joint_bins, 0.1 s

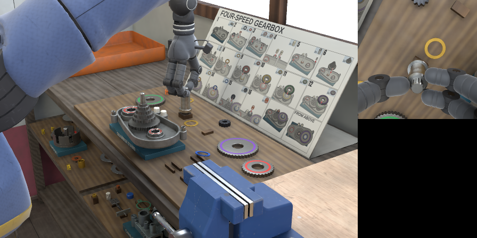R joints 120 23 -122 104 -65 22 -20, 762 -85 90, 0 0 -100, -99 -13 0, 16, tips 0 -21 159, 15 18 161, -15 16 160. Torso joints 550. Base. Camera -299 -922 597, 71 58 -40, 62 -78 -2

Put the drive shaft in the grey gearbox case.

129 128 129 128 127 129 128 2 128 128 128 128 128 128 128 128 128 128 128 128 128
